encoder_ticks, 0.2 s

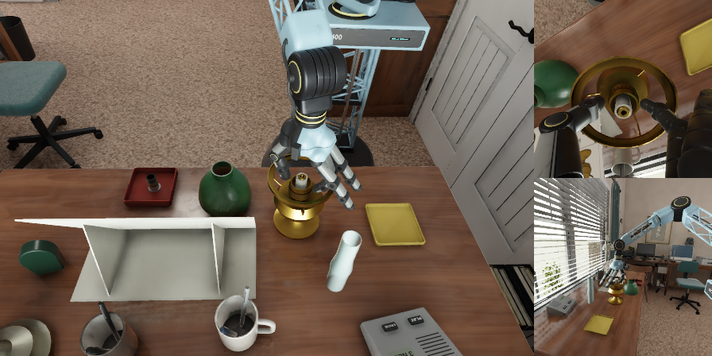R joints 51 52 52 101 -50 54 -42, 718 -177 168, 1 0 -100, 44 90 1, 59, tips 0 -42 176, 30 123 159, 0 40 178, -30 124 157. Torso joints 508. Camera 1240 -246 754, -66 -2 -75, -4 100 1
2628,2635,2641,3192,1481,2659,1573,59,0,-42,176,30,123,159,0,40,178,-30,124,157,508

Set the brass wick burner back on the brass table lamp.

2651,2665,2684,3191,1434,2688,1356,58,0,-42,176,30,125,157,0,40,178,-30,124,157,508
